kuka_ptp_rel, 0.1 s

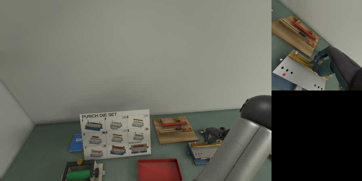R joints 53 48 -3 98 -106 -33 61, 435 -356 99, 0 0 -100, 100 2 0, 9, tips 15 34 124, 24 58 125, 6 58 126, -10 43 56, -22 42 51. Torso joints 766. Base. Camera 28 143 845, 79 -8 -61, -10 -100 0

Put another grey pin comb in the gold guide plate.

PTP_REL {A1 0.07, A2 0.05, A3 0.08, A4 0.10, A5 0.16, A6 0.08, A7 -0.24}
GRIP(0.0)
